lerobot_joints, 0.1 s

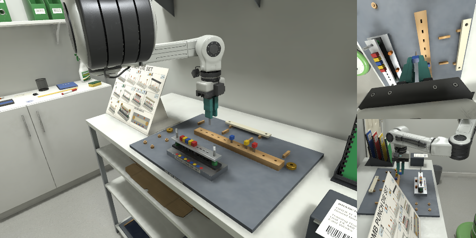R joints -77 77 92 107 -76 -92 61, 722 155 138, 1 0 -100, 100 -1 1, 15. Torso joints 485. Base. Camera 169 -333 443, 58 71 -40, 75 -66 -7
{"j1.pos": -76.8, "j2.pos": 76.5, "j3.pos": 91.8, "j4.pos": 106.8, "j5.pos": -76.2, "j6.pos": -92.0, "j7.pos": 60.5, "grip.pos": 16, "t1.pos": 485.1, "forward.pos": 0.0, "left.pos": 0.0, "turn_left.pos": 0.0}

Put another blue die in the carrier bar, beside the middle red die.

{"j1.pos": -79.3, "j2.pos": 78.1, "j3.pos": 89.6, "j4.pos": 115.2, "j5.pos": -79.3, "j6.pos": -95.4, "j7.pos": 55.1, "grip.pos": 0, "t1.pos": 485.1, "forward.pos": 0.0, "left.pos": 0.0, "turn_left.pos": 0.0}
